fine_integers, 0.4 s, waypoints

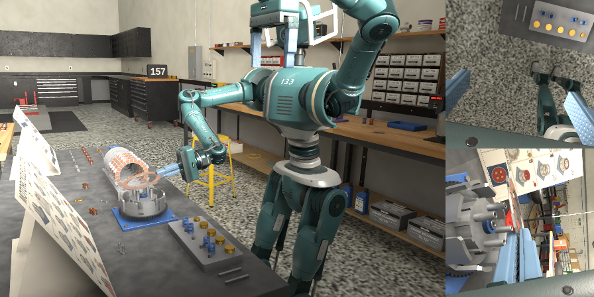R 562 4 1012, 98 1 -22, 22 0 98, 2. L 435 408 1361, 0 0 -100, 0 -100 0, 110. Base. Camera 878 1043 1355, -45 -86 -23, -89 46 1
56180,446,101243,13629,13753,11073,248,43472,40773,136067,-31410,-1,0,11000,0,0,0

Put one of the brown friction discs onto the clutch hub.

56210,454,100786,13693,13848,10983,0,43468,40795,136053,-31413,-5,5,11000,1,3,1
